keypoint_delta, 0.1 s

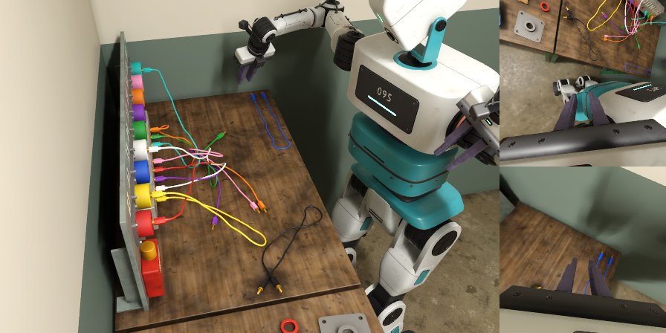R -20 813 1423, -25 88 40, 85 0 53, 28. L 421 614 742, -23 91 34, -48 -41 77, 28. Base. Camera 953, 0 65 76, 100 0 0

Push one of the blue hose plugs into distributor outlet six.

R509536538514495529523494511 L500500500498498504502501497 B500500500
